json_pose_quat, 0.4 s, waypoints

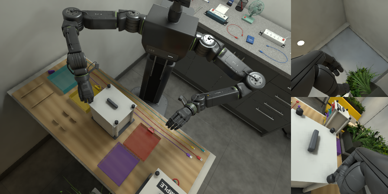R 534 -246 230, 1 0 -100, 77 64 1, 0, tips 18 37 68, 15 39 104, 5 36 62, -8 34 55, -19 33 51. L 545 149 281, 75 -44 -50, -43 25 -86, 26, tips 13 -20 104, 17 -59 105, 3 -58 105, -10 -59 102, -23 -61 92. Base. Camera 890 41 1010, -52 -4 -85, -30 94 14
{"right": {"position": [0.534, -0.246, 0.230], "rotation": [0.006, 0.426, 0.905, 0.002], "gripper": 0.000, "thumb": [0.018, 0.037, 0.068], "index": [0.015, 0.039, 0.104], "middle": [0.005, 0.036, 0.062], "ring": [-0.008, 0.034, 0.055], "little": [-0.019, 0.033, 0.051]}, "left": {"position": [0.545, 0.149, 0.281], "rotation": [0.248, -0.432, 0.751, -0.433], "gripper": 0.026, "thumb": [0.013, -0.020, 0.104], "index": [0.017, -0.059, 0.105], "middle": [0.003, -0.058, 0.105], "ring": [-0.010, -0.059, 0.102], "little": [-0.023, -0.061, 0.092]}, "base": [0.000, 0.000, 0.000]}

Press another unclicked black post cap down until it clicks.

{"right": {"position": [0.501, -0.236, 0.245], "rotation": [0.003, 0.426, 0.905, -0.002], "thumb": [0.018, 0.037, 0.067], "index": [0.014, 0.042, 0.105], "middle": [0.006, 0.036, 0.063]}, "left": {"position": [0.547, 0.146, 0.280], "rotation": [0.248, -0.432, 0.752, -0.432]}, "base": [0.000, 0.000, -0.001]}
